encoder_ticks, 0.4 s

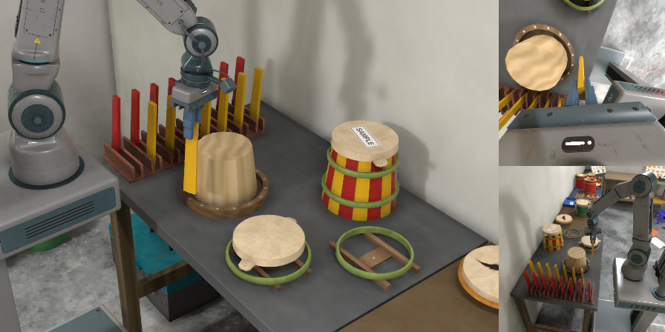R joints 23 8 -9 130 -1 49 40, 334 -175 230, -12 3 -99, -94 -32 10, 10. Torso joints 525. Camera -478 -1368 1071, 53 65 -54, 78 -63 1
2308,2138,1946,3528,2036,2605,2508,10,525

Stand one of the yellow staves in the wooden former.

2293,2214,1961,3494,2051,2561,2510,0,525
